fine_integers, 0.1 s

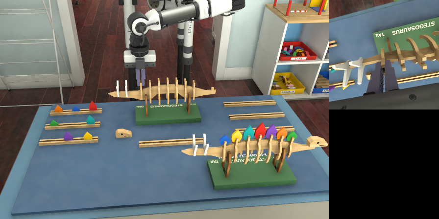R 619 -106 178, 0 -1 -100, -1 100 -1, 5. Base. Camera 1569 -99 739, -81 7 -59, 8 100 1
61863,-10621,17791,-173,31388,-98,533,0,0,0

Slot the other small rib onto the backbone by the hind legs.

61866,-10625,16760,-173,31408,-87,33,-5,-5,0
